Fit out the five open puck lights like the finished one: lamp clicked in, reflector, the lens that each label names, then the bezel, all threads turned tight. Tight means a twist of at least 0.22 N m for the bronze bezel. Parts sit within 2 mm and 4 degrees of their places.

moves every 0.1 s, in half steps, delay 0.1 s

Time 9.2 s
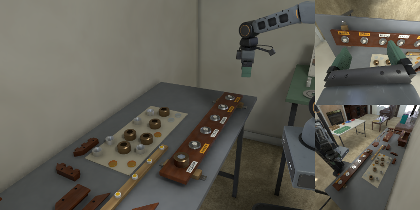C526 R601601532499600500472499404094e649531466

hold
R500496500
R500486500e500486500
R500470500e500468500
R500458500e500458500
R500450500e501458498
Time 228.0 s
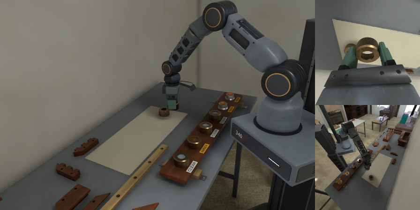C526 R517638533499600499492499400056e558530490

R629500533500398500500
R629502533500398500500
R629502533501396498500
R629500533501396498500
R626500533500400500500
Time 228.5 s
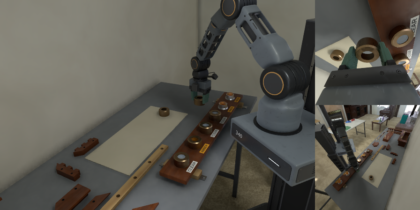C526 R552638542499600499577500436056e575523495

R618502530500416500500
R605504527501434498500
R577508521501462498500
R550512513500486500500
R525510507500496500500
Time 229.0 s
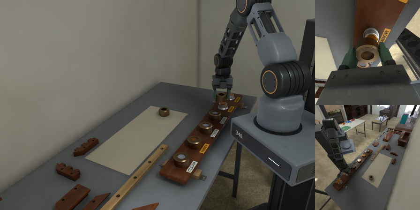C526 R578639548499600499600501490056e589521499

hold
hold
R499500502
R499502502
R500514500
R500526500
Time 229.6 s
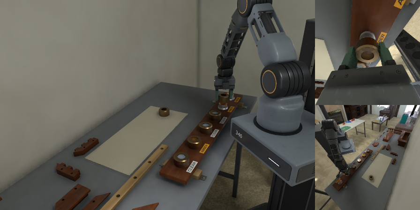C526 R580640549499600499600501491056e591522501

R499530502
R500528500
R500524500
R500520500
R500514500
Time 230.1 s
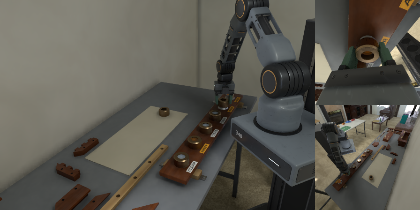C526 R580647549499600499600501491056e590527505

R500508500
R500504500
hold
hold
R500504500500550500500
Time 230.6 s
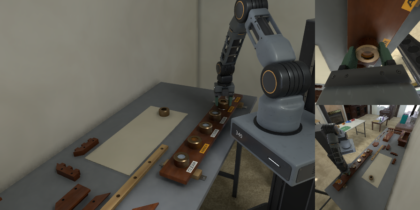C526 R580649549499600499600501491056e590528506

R500504500500598500500
R500504500501616498500
R500504500501618498500
R500504500500620500500
R497504500498620499500
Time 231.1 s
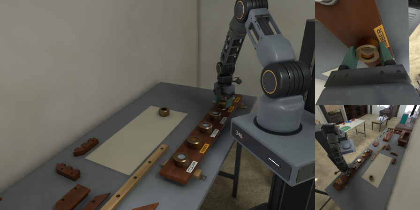C526 R580649549499600500555500417056e590528505

R497504500498620499500
R499504502500618500500
R499504502500618500500
R499504502500620500500
R499504502500620500500
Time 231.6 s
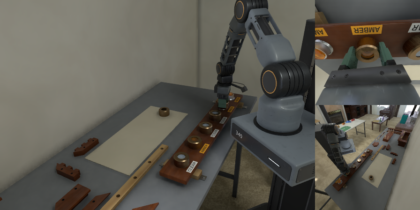C526 R580649549500600500451500413056e590528505

R499504502500620500500
R499504502499620502500
R499504502499618502500
R499504502500618500500
R499504502500620500500
